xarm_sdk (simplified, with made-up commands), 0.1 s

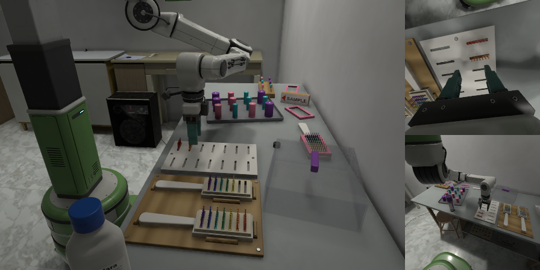R 535 -214 915, 0 -1 -100, 0 100 -1, 54. Base. Camera 690 -987 1314, -15 88 -45, 99 15 -3
arm.set_servo_cartesian([535.0, -213.8, 915.4, -179.5, 0.2, 179.9])
arm.set_gripper_position(485)
base.move(0.0, 0.0, 0.0)

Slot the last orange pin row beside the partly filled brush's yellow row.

arm.set_servo_cartesian([520.5, -193.4, 900.1, -179.8, 0.0, 179.9])
